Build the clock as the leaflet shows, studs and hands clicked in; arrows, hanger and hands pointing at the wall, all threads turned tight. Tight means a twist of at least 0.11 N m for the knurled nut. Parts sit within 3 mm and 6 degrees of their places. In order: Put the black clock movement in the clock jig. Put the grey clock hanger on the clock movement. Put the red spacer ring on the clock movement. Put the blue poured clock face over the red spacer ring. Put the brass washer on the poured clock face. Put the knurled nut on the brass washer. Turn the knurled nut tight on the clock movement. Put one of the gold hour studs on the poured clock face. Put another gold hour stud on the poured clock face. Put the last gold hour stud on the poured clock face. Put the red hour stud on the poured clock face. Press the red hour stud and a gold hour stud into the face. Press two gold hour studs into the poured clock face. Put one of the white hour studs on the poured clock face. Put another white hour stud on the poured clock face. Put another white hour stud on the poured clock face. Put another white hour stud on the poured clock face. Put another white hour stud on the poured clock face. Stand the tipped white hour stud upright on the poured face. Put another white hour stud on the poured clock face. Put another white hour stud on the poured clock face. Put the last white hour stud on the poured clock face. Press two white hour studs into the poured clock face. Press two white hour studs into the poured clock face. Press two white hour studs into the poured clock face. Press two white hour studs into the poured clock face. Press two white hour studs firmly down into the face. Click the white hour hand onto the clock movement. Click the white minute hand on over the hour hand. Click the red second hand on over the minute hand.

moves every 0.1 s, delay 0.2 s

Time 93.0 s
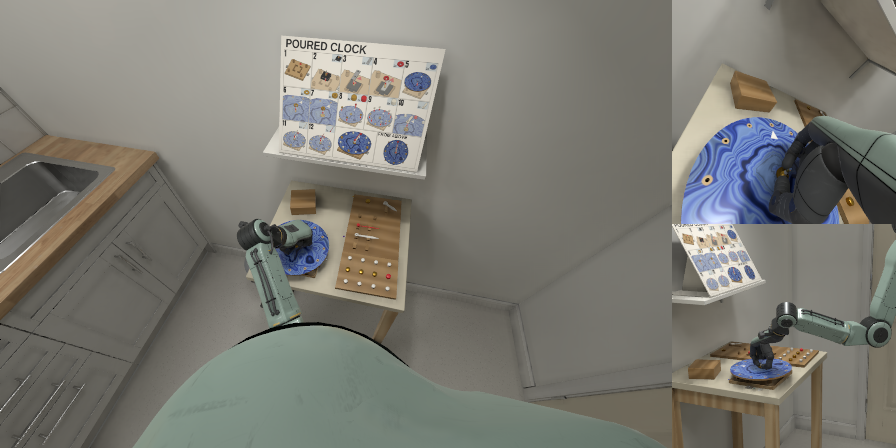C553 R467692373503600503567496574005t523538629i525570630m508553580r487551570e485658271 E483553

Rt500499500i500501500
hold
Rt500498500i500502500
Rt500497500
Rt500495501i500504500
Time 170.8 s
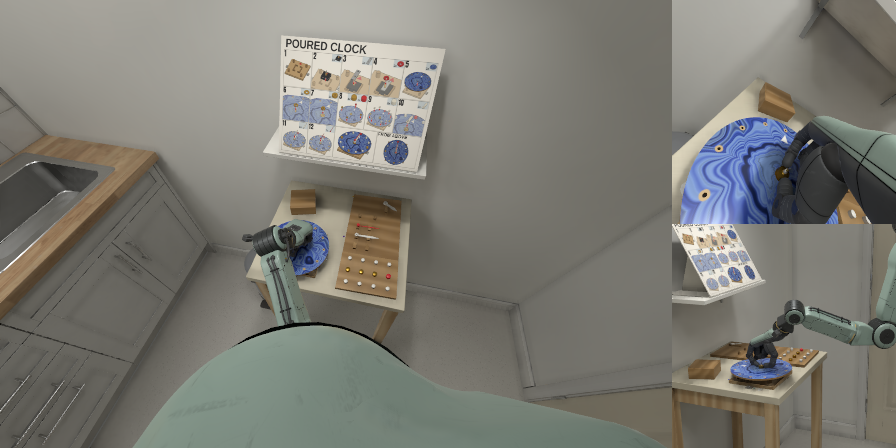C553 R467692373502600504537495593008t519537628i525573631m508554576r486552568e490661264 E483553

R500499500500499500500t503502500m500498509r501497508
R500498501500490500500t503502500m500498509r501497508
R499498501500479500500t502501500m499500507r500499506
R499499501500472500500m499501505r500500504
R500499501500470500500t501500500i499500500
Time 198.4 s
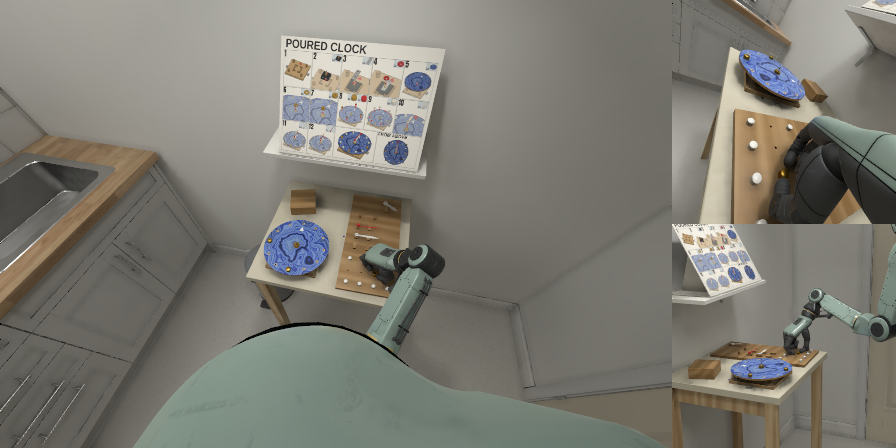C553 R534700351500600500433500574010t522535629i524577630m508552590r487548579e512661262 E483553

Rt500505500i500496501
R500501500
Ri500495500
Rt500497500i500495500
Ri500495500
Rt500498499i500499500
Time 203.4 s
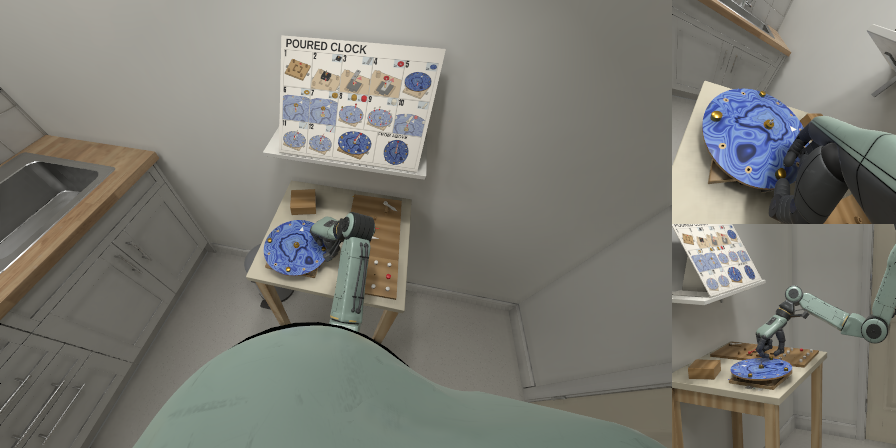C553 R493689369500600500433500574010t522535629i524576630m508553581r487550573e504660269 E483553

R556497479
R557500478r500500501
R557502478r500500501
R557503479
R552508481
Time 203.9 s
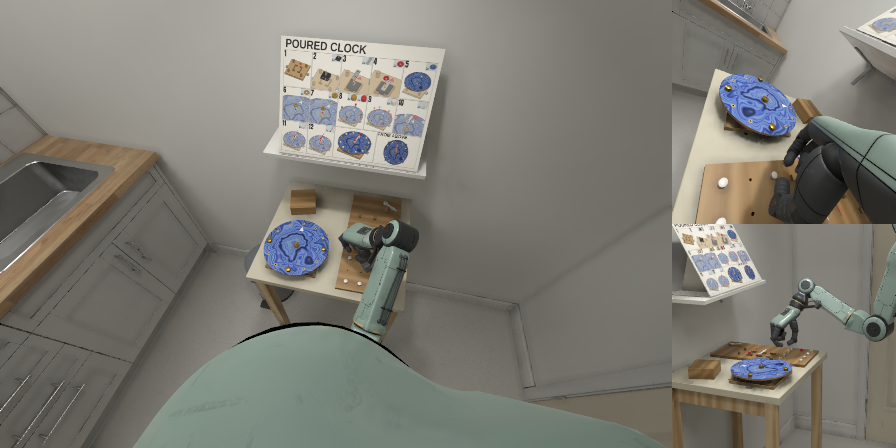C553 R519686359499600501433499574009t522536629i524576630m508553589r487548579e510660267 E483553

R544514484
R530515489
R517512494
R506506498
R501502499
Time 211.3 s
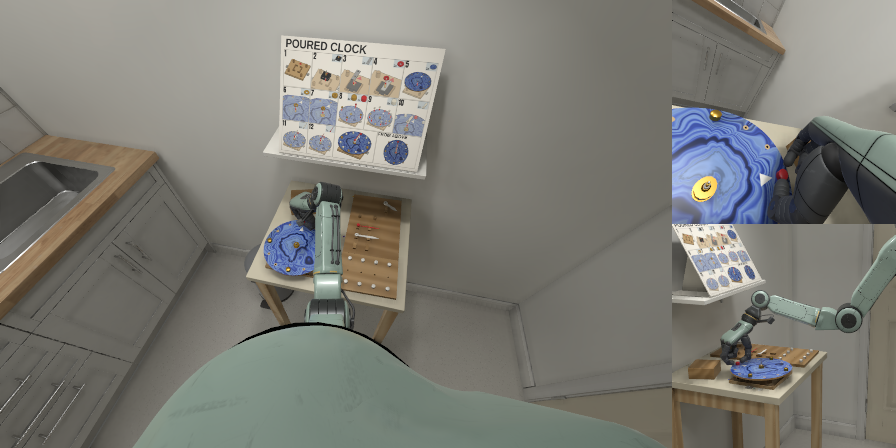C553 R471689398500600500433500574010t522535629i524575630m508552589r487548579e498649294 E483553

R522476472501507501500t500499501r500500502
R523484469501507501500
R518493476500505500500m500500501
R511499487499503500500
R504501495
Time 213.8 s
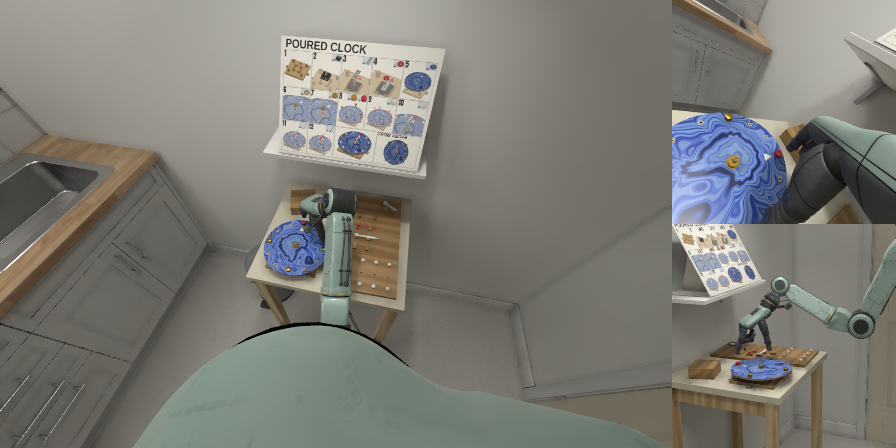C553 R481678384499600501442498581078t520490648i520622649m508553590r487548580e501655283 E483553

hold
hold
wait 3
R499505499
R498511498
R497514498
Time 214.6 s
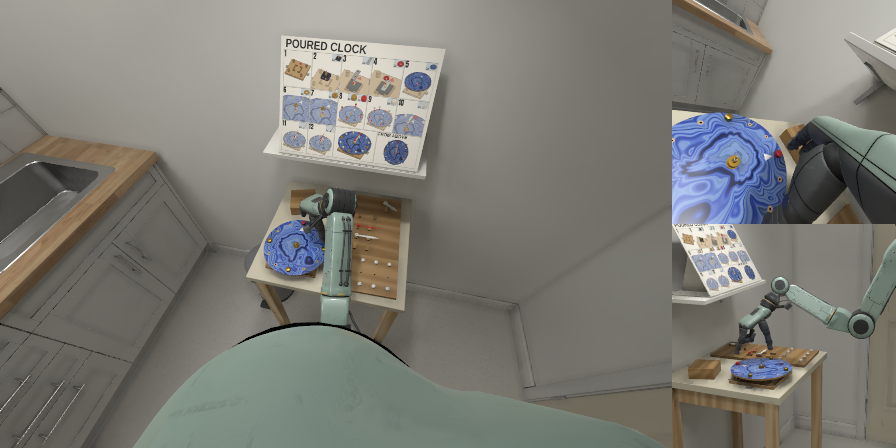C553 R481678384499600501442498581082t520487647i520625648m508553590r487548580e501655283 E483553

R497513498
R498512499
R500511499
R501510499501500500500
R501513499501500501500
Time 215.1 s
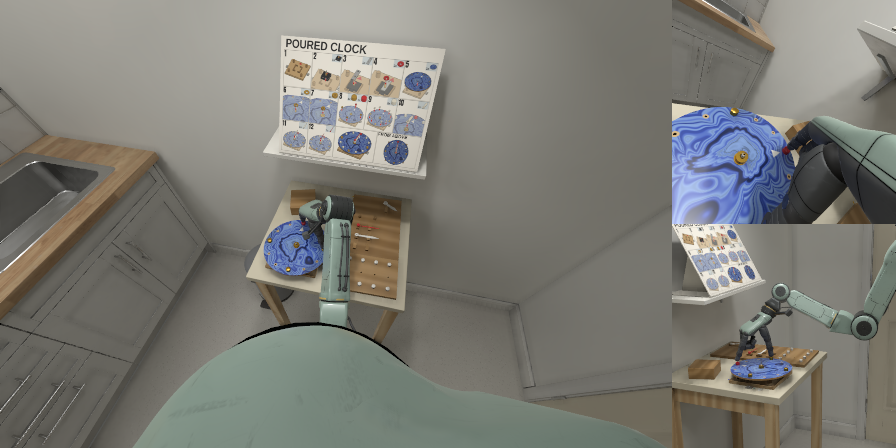C553 R480685383499600501442499581083t520487647i520625648m508553590r487548580e500656280 E483553

R501517499502500502500t500501501
R501521498t500502501
R501526498502500502500t500504501
R502529498
R502530497499500501500t501506501i501500500
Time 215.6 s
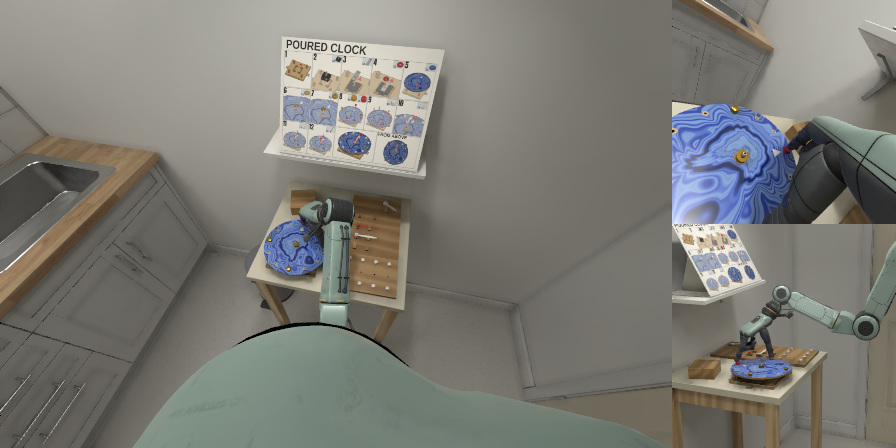C553 R480686385499600503442497581085t519485647i519625648m508553590r487548580e500657280 E483553

R501530498497500499500t501506502
R501529499497499499500t502506502
R501528499496499499500t502507502i501496502
R501528499494500498500
R500528500494500497500t501506501i502494502
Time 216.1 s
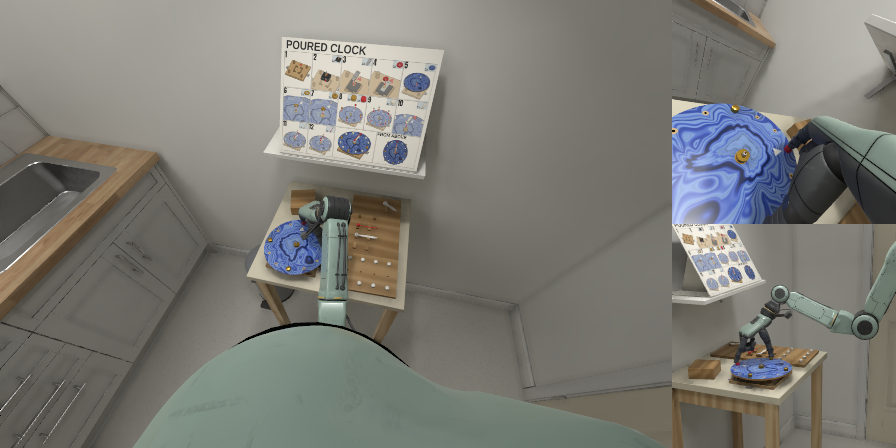C553 R480687386501600501442500582086t519485646i519628647m508553590r487548580e500656283 E483553

R500523500495500498500i502494502
R501516499497500500500i502494502
R501509499498500501500
R501502499500501501500i502495502
R502492500
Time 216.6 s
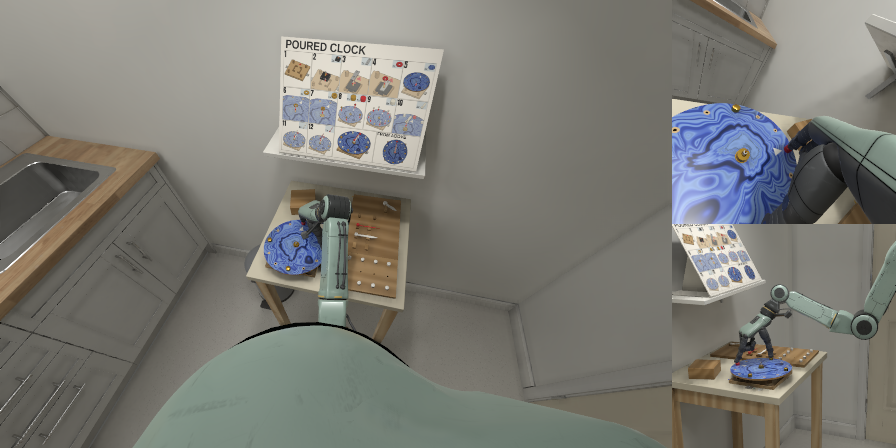C553 R480686385501600500442500581083t520487647i519626648m508553590r487548580e500656282 E483553

R502483500500500501500i500498501
R503481502t499499500i499503499
R503485502t499496500i499505498
Rt499496500
R500498500i499503499
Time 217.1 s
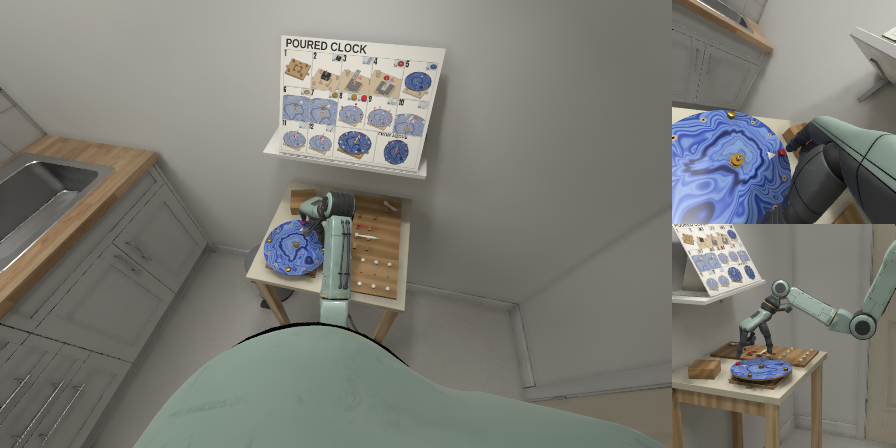C553 R481680384499600501442498582076t520491648i521621650m508553590r487548580e501655282 E483553

hold
hold
R491500494
R479500486
R466501476
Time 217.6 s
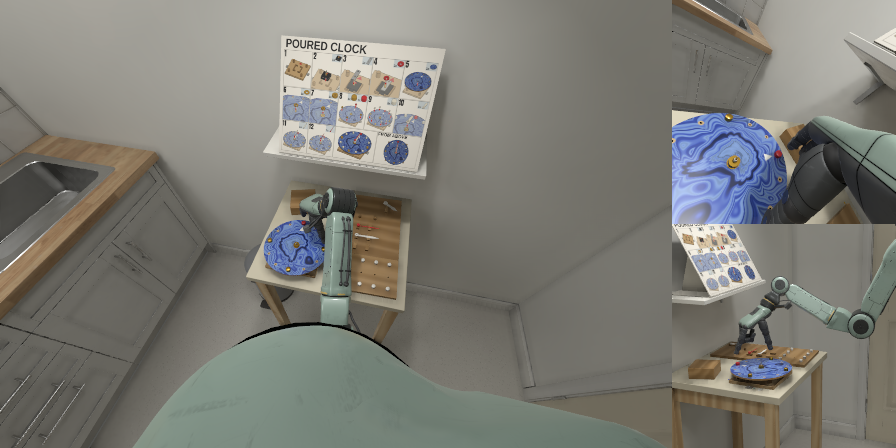C553 R481678384499600501442499582083t519487648i519625648m508553590r487548580e500655282 E483553

R456500470
R454500468
R458500471500500500500
R469501479
R481501487
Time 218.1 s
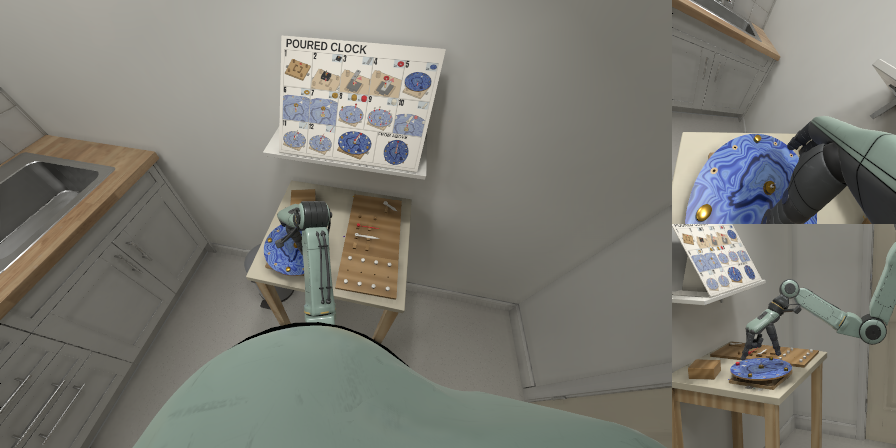C553 R463678371499600501442499582083t519487648i519625648m508553590r487548580e495659272 E483553

R491500494
hold
hold
hold
R499506500
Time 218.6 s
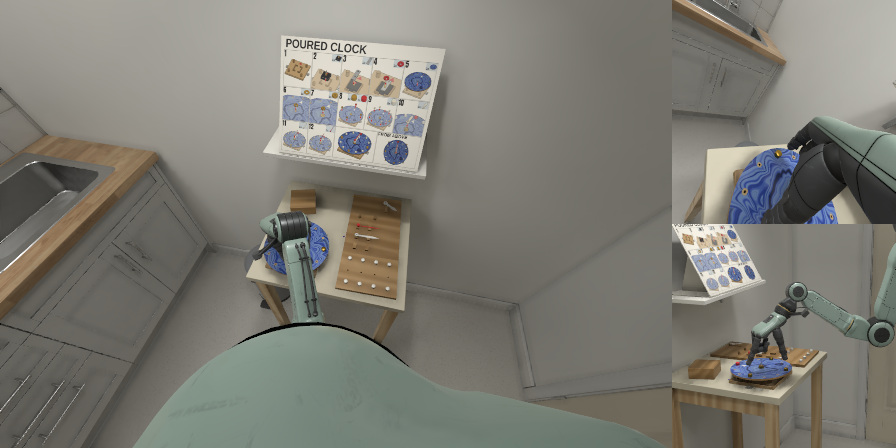C553 R453678364499600501442499582083t519487648i519625648m508553590r487548580e493660267 E483553

R498512499
R497514498
R497513498
R498512498
R500511499
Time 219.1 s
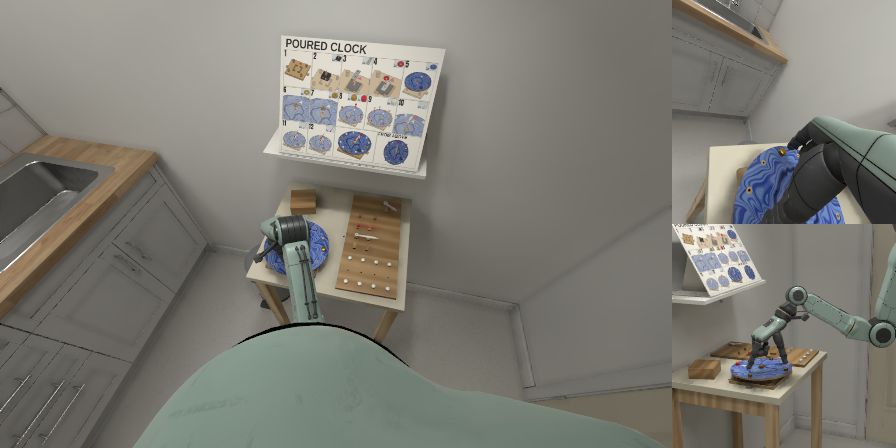C553 R452682364499600501442499582083t519487648i519625648m508553590r487548580e494660265 E483553

R500511500501500501500
R501513499
R501517498502500501500
R501522498t501503501
R502525498502500502500i501499500
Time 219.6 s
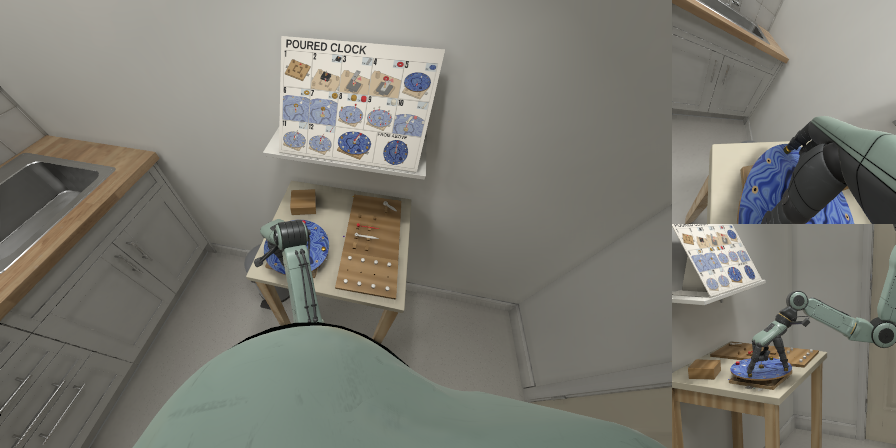C553 R451686364499600502442498582085t519485647i519625648m508553590r487548580e494661264 E483553

R502529498t501505502
R502530498500500501500t502506502
R502529498498500499500t502508503i501499501
R502529498497499499500
R502529498497499499500t503508503i501497501
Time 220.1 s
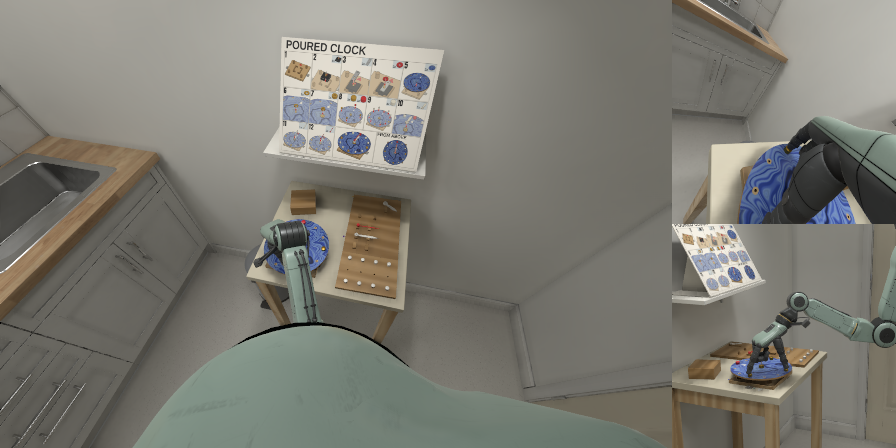C553 R451687365500600501443499582087t518483646i519626647m508553590r487548580e493661267 E483553

R502529499495500497500t503509503
R501528500494500496500
R501522499496500498500i502495502
R502516499498500500500t503509503
R502509499499500500500i502494502
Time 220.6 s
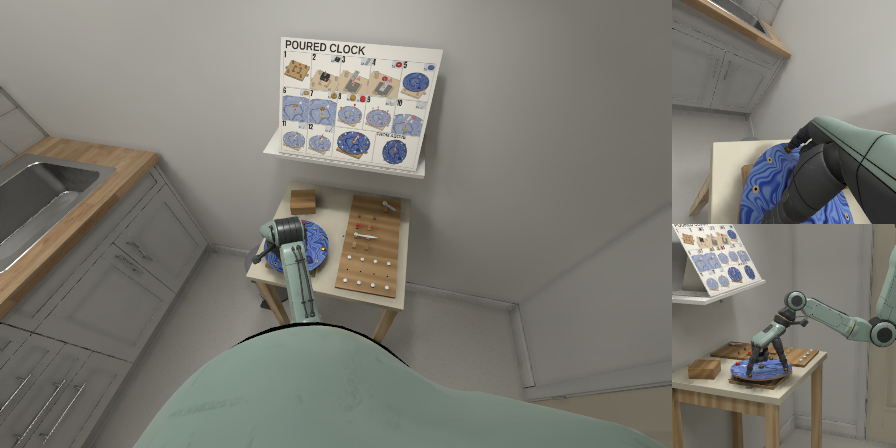C553 R451687366502600499442502582086t519485647i519628647m508553590r487548580e492660268 E483553

R502502499500500501500i502494502
R502492500501501501500i502492502
R502483500501501501500t501508502i501492502
R503481501501500501500t499501500i499500500
R503485502t498495498i498505499
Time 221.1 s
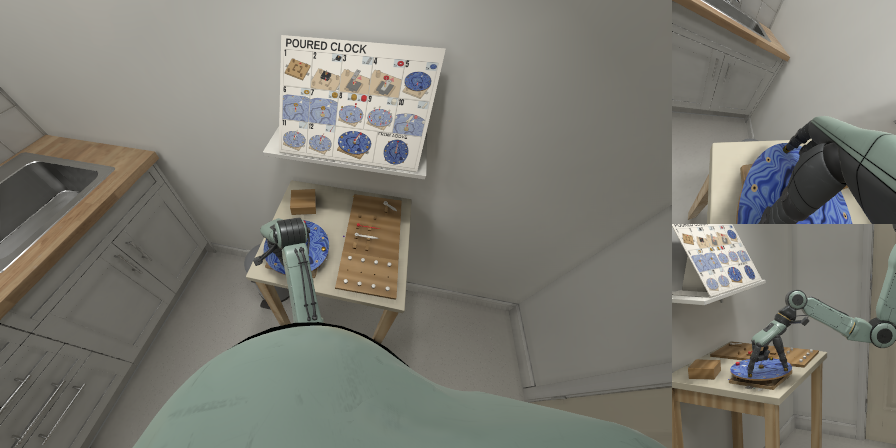C553 R452684363500600500442500582077t521491649i521622649m508553590r487548580e494661265 E483553

R502492502t498493498
Ri500503500
Ri500501500
hold
R501500499t500506501i500499500
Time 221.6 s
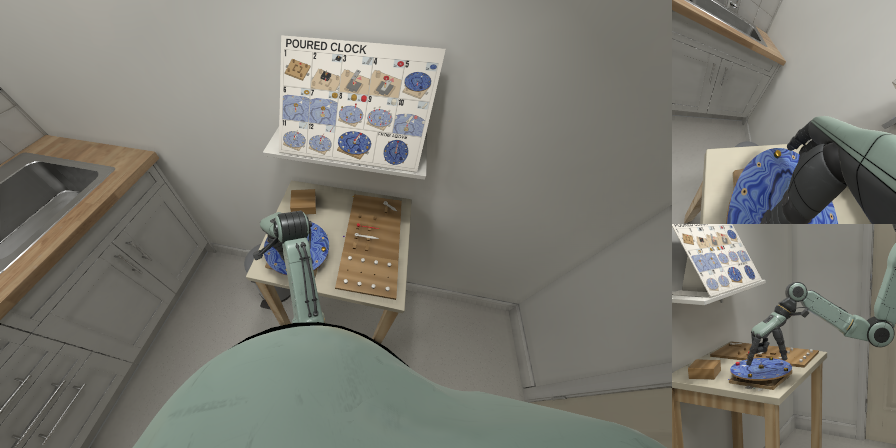C553 R453678364499600501442498582082t520487648i520625648m508553590r487548580e493660267 E483553

R509500500t500510501i500496501
R520501501t500512501i500493501
R534501501t500511500i500491501
R545500501t500510500i500490500
R552500501t500510500i500490500
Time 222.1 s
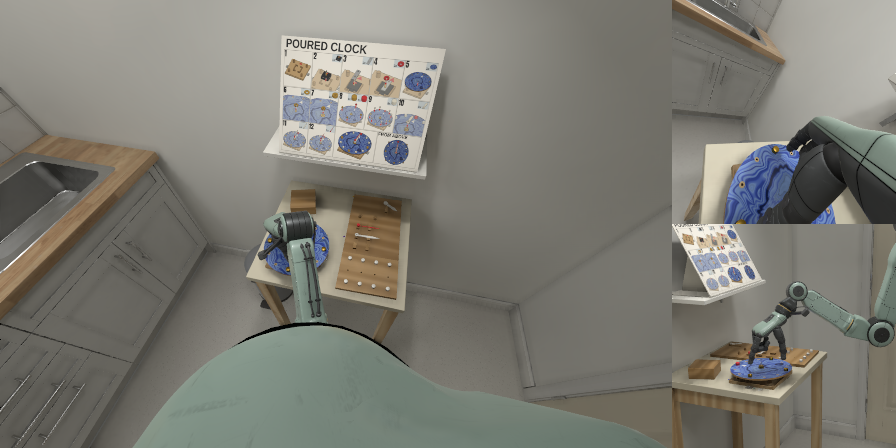C553 R457678364499600501442498582070t520497649i520620650m508553590r487548580e495660267 E483553

R555501501499499499500t500509497i500490500
R556503501t500510490i499490497
R555506502t501511483i499490491
R553513501t502508484i501490486
R550521501499500499500t502505490i503491484
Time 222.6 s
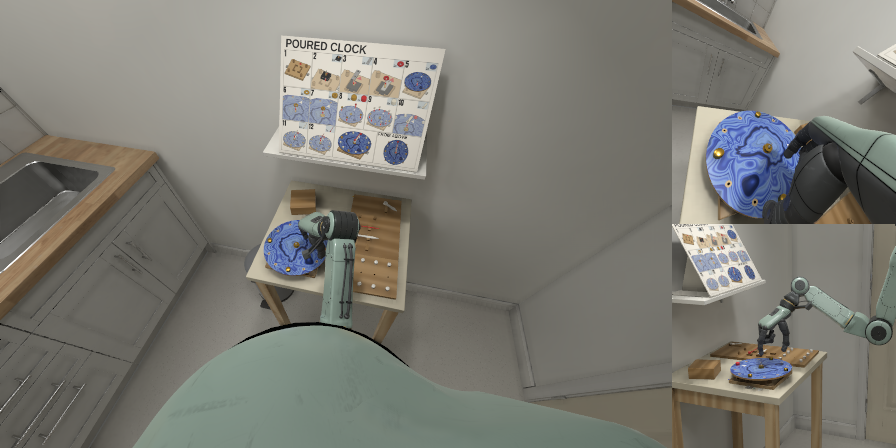C553 R485679365499600501442499581044t520514645i520602649m508553590r487548580e501660267 E483553

R542525501t501506496i503491490
R534525501t500508499i502491496
R524519500500500499500t500510500i501491500
R514511500t500506500i500495500
R506505500t500504500i500495500
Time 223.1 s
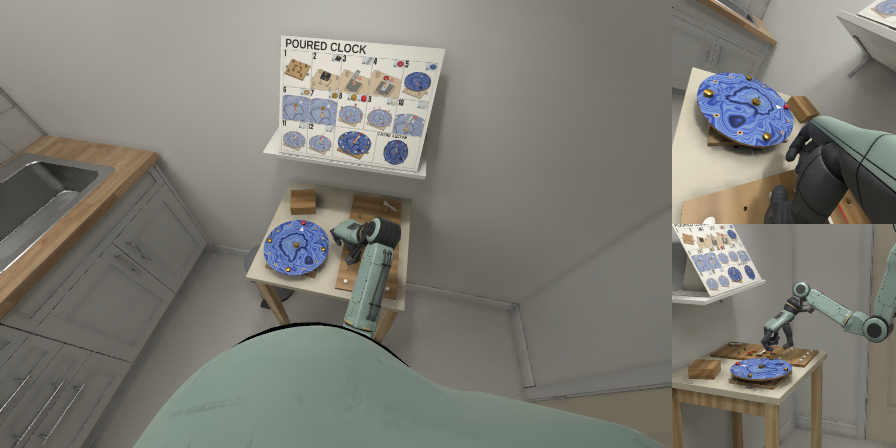C553 R510690366499600500441500581023t522527629i523585631m508553590r487548580e507660267 E483553

Rt500505500i500495500
R500500500t500498499i501495498m500500499r500500499
Rt500497500i500499500m500500499r499500500
Rt500499500i500499500m500500501r499500500
Rt500503500m500500501r500500501
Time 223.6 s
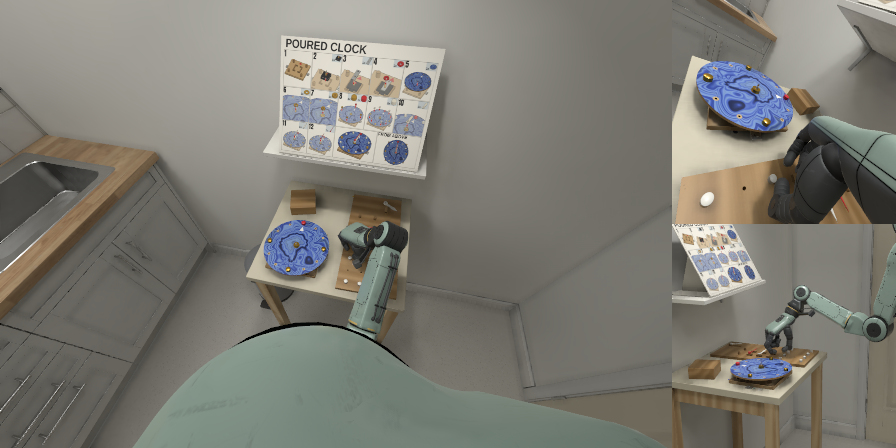C553 R514693366500600500441500581010t522535629i523576630m508552590r487548580e508660267 E483553

R499501500t500502500r501500500
R498509499t501506498i501494498m500500498r501500498
R497517498t500501500i500501500m500500499r500500499
R498517498t500501500i500499500
R499514499i500503501m500500501r500500501
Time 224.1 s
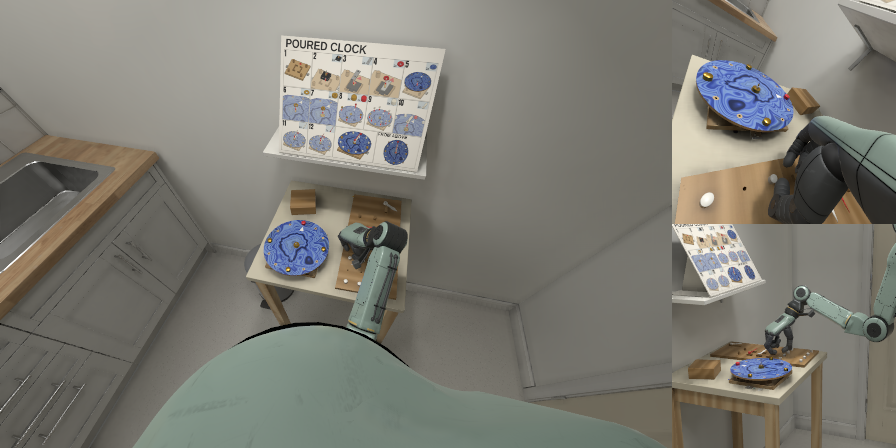C553 R514694366500600500441500581008t522536628i524574630m508552589r487548579e508660267 E483553

R500508499
Ri500501500
hold
hold
Rt500503500i500497500
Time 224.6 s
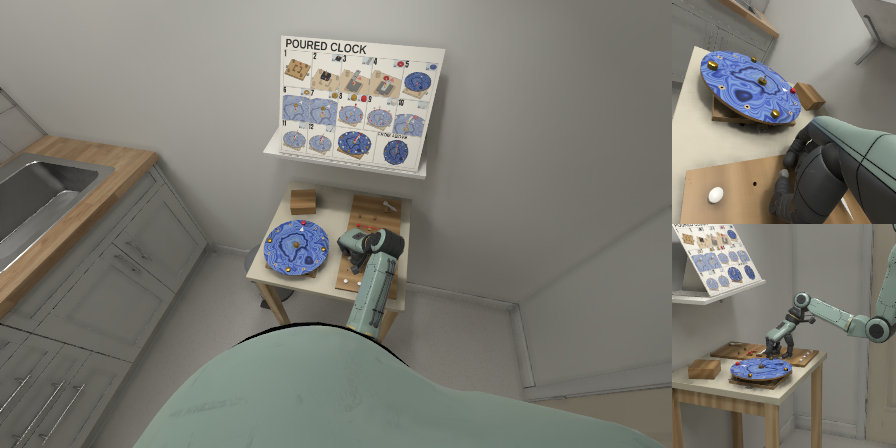C553 R514700366500600500441500581007t522537628i524575630m508552589r487548579e507660265 E483553

Rt500505501i500496501
Ri500496501
Rt500503500i500496501
Rt500497499i501495500
Ri500498500
Rt500502499i500499499m500500499
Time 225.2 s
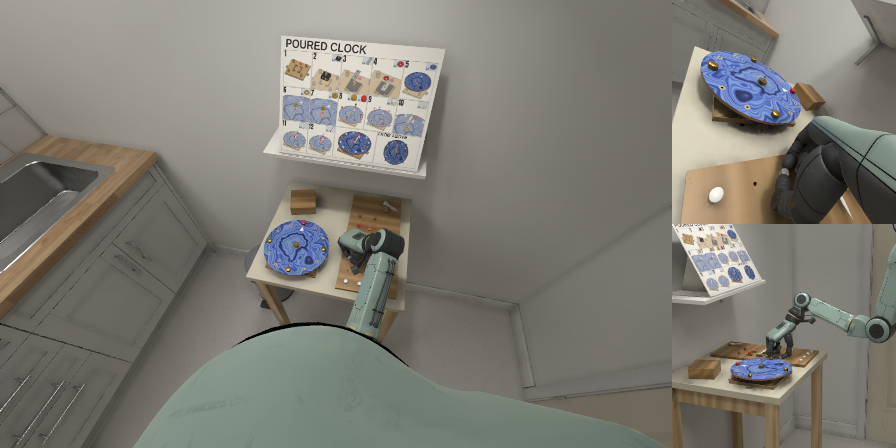C553 R514700366500600500441500581001t522541629i524570631m508552589r487548579e507660265 E483553

Rt500505499i500498499m500500496r500500497
R500498500r500500496
R500493500t501504499m500500496
R494488503i501497499m500500496r500500497
R484485507m500500496r500500497
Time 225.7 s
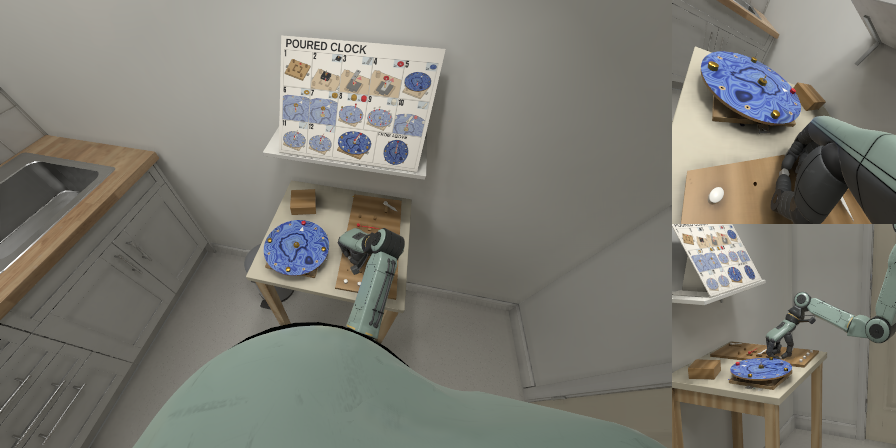C553 R513699366500600500441500581001t522541629i524569630m508552586r487548576e507660265 E483553

R472482511m500500496r500500497
R460477515t500504498i500496498m500500496r500501497
R452477518
R448482520m500501498r500501498
R445489521
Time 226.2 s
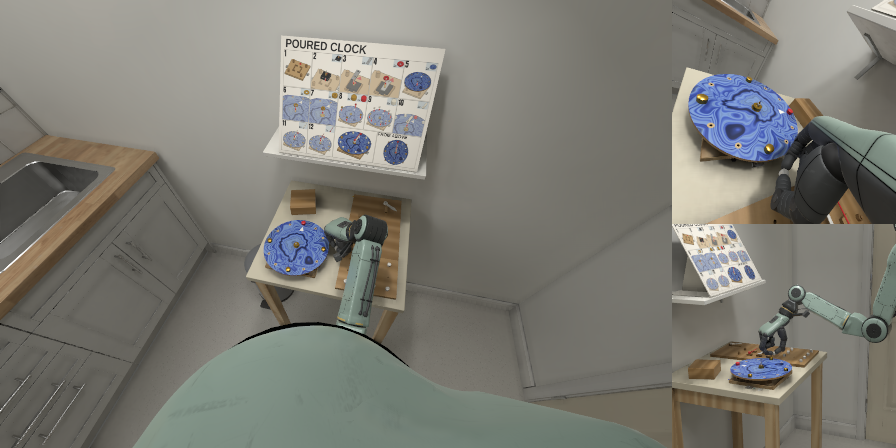C553 R499689371500600500441500581000t522541629i525568630m508553579r487549572e505660269 E483553

R445495521r499501498
R445500520
R445504521
R447506520
R451508518
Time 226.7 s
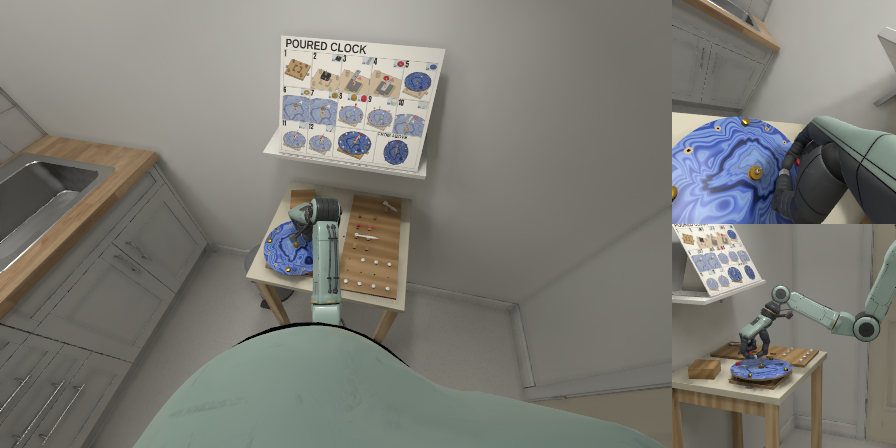C553 R469686382501600499441501581000t522541628i524568630m508553578r486550569e498657279 E483553

R462508514
R475505510
R487503505
hold
hold
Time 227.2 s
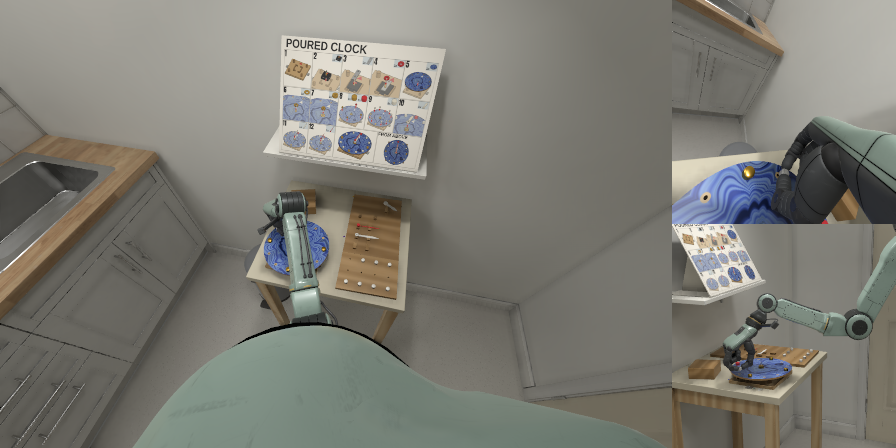C553 R448689389500600499441501581000t522541628i524568630m508553578r486551569e489653287 E483553

hold
hold
hold
R501504500
R501507500
R501508500
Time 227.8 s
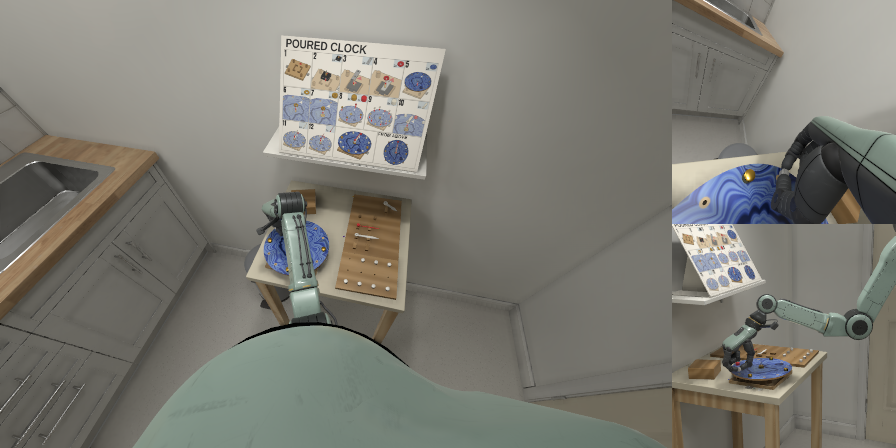C553 R447689389500600500441500581000t522541628i524568630m508553578r486551569e489653287 E483553

R501506500
R500504500
hold
hold
R501502500
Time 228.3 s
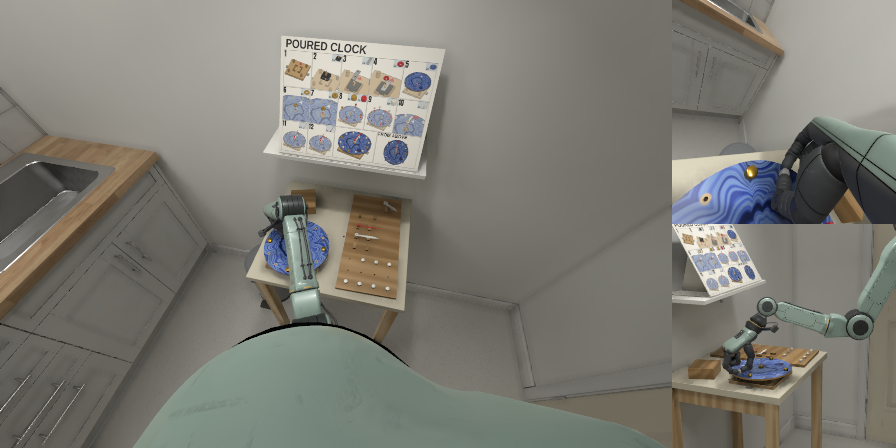C553 R448692390500600500441500581000t522541628i525568630m508553578r486551569e489653286 E483553

R501501501
R500501501
R499501500
R499501499
R499501498
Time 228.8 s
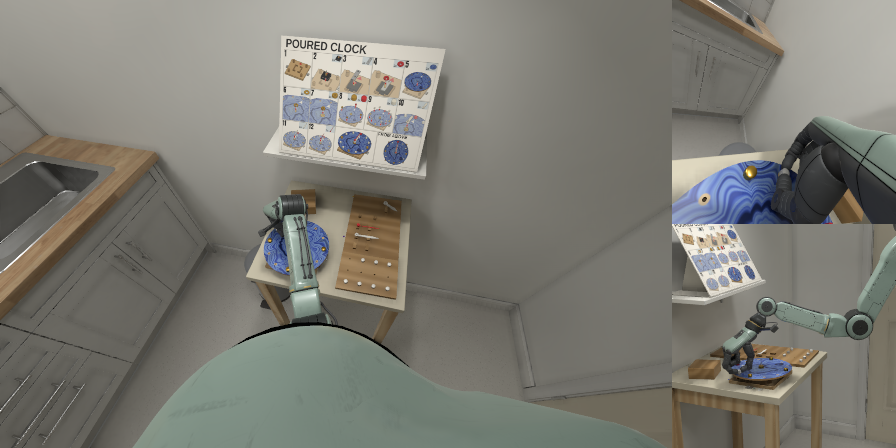C553 R448692390500600500441500581000t522541628i525568630m508553578r486551569e489653287 E483553

R500501498
hold
R501501500
R502501500
hold
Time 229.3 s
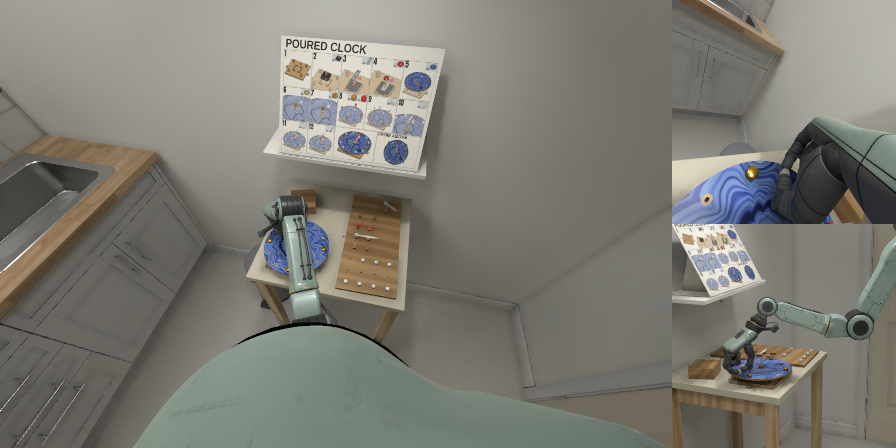C553 R447692389500600500441500581000t522541628i525568630m508553578r486551569e489653286 E483553

R501502500
R500502501
hold
hold
R500502499
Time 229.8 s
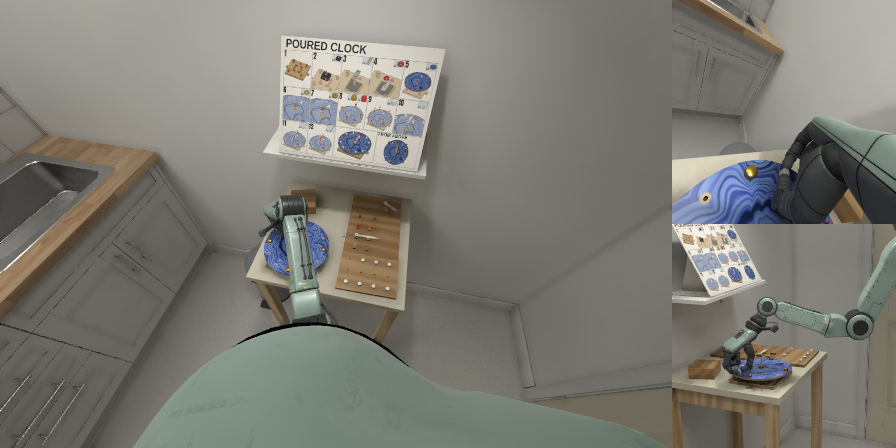C553 R448692390500600500441500581000t522541628i525568630m508553578r486551569e489653286 E483553

hold
R500503499
R500503500t501503500
R500503500
hold
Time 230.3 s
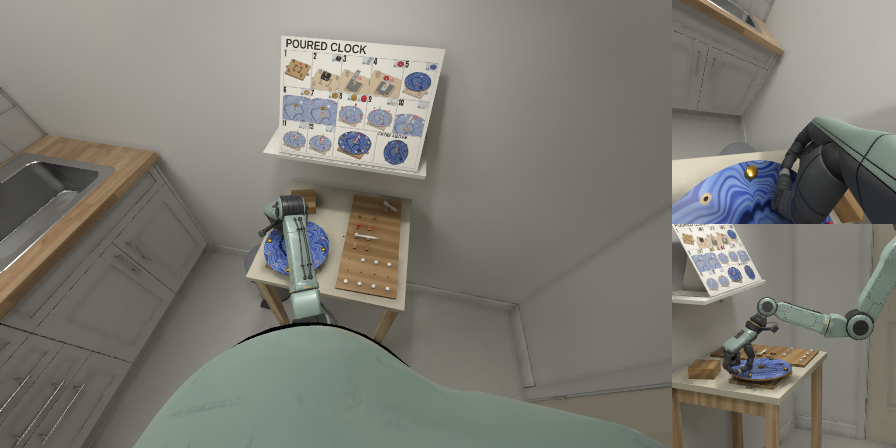C553 R448692390500600500441500581000t522541628i525568630m508553578r486551569e489653286 E483553

hold
R500502501
R500501501
R500501501
R499501500
